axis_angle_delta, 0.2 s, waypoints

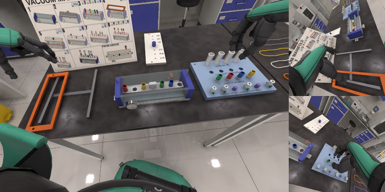R 507 -136 1012, 0 0 -100, 94 33 0, 23, tips 15 28 124, 23 66 125, 6 66 125, -10 40 66, -21 40 60. L 320 448 994, 4 0 -100, -78 62 -3, 96, tips 15 12 123, 24 -105 124, 6 -106 125, -10 -40 67, -21 -39 59. Base. Head 17 46. Camera 153 23 1231, 52 21 -83, 29 -96 -5

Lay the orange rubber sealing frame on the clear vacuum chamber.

right position: 0.2 -0.8 0.1; rotation: -0.83 0.49 -0.25 0.4; gripper: 2.3; thumb: 0.0 0.0 0.0; middle: 0.1 0.1 0.0; ring: 0.0 0.1 0.0; little: -0.1 0.0 -0.1
left position: -1.9 3.8 -6.2; rotation: 0.03 -0.05 -1.00 16.4; thumb: 0.0 0.0 0.0; index: -0.1 0.0 0.0; ring: 0.0 0.0 -0.1; little: 0.0 0.0 0.0
base: 0.0 0.0 0.0
